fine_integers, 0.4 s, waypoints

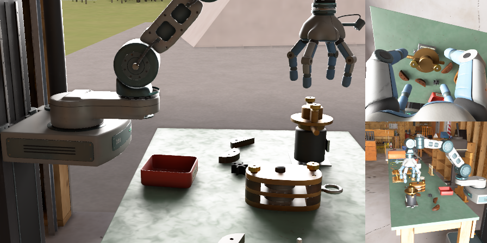R 683 94 224, 0 0 -100, -49 -87 0, 120, tips 0 -69 157, 69 0 157, 0 69 157, -69 0 157. Base. Camera 549 -1211 449, -16 95 -26, 99 17 0
68295,9410,22424,-30390,7960,13,11953,0,-6922,15712,6939,0,15733,0,6930,15735,-6933,0,15735,0,0,0

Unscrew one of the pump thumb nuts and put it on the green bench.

66902,12846,19345,-29063,11925,22,8857,0,-5151,15719,5330,0,15737,0,5321,15740,-5322,0,15739,3,0,3
